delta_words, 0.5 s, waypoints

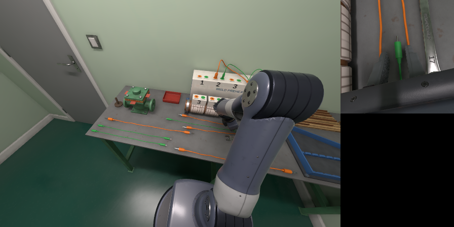R 402 569 389, 64 77 -5, -8 0 -100, 29. Base. Head 12 48. Camera 1453, 0 74 67, 100 0 0

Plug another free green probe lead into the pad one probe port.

R right 11 down 15 ccw 2 B500500500
